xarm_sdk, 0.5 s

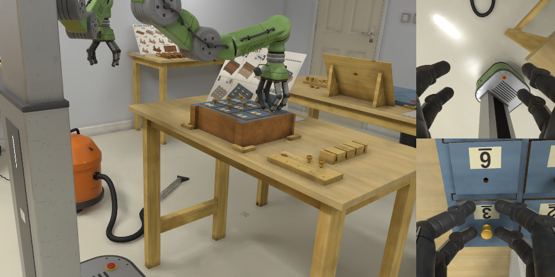R 601 -223 110, 0 0 -100, 0 100 0, 21, tips 18 -19 147, 18 19 147, -18 19 147, -18 -19 147. L 325 512 175, 0 0 -100, 64 -77 0, 83, tips 18 49 146, 18 -50 146, -18 -49 147, -18 50 147. Base. Camera -399 -1126 435, 59 74 -32, 79 -62 4
right.set_servo_cartesian([601.5, -223.1, 109.8, -179.8, 0.0, 179.9])
right.set_gripper_position(142)
right.move_thumb(18.3, -18.6, 146.7)
right.move_index(18.4, 18.5, 146.9)
right.move_middle(-18.4, 18.9, 146.5)
right.move_ring(-18.4, -18.8, 146.5)
left.set_servo_cartesian([325.4, 512.4, 175.3, 179.9, -0.1, 40.0])
left.set_gripper_position(559)
left.move_thumb(18.5, 49.4, 146.4)
left.move_index(18.4, -49.6, 146.1)
left.move_middle(-18.4, -49.2, 146.8)
left.move_ring(-18.4, 49.9, 146.9)
base.move(0.0, 0.0, 0.0)

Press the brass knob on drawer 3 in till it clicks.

right.set_servo_cartesian([601.2, -221.7, 123.8, -179.8, 0.0, 179.9])
right.set_gripper_position(83)
right.move_thumb(18.3, -13.7, 146.7)
right.move_index(18.4, 12.9, 147.0)
right.move_middle(-18.4, 14.1, 146.6)
right.move_ring(-18.4, -13.9, 146.6)
left.set_servo_cartesian([325.5, 512.6, 175.2, 179.9, 0.0, 40.0])
left.set_gripper_position(564)
left.move_thumb(18.5, 50.4, 146.4)
left.move_index(18.4, -49.7, 146.0)
left.move_middle(-18.4, -49.7, 146.0)
left.move_ring(-18.4, 50.5, 146.9)
